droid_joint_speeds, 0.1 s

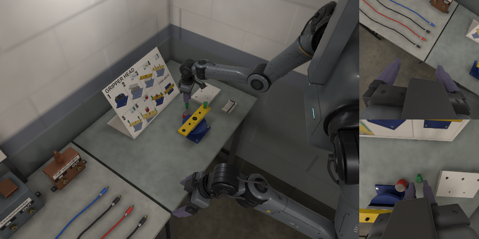R joints 21 10 18 57 -11 -80 -2, 520 -423 85, 0 0 -100, -13 -99 0, 22. L joints -22 7 -6 136 9 -79 0, 399 237 305, 57 0 -82, 0 -100 0, 94. Torso joints 693. Base. Camera 321 598 1116, 15 -64 -76, -97 -23 0

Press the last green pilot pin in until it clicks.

[0.11, 0.05, -0.09, -0.43, 0.06, 0.32, -0.02, 0.76, -0.01, -0.01, 0.01, 0.00, 0.00, 0.00, -0.01, 0.00, 0.000, 0.000, 0.000, 0.00]
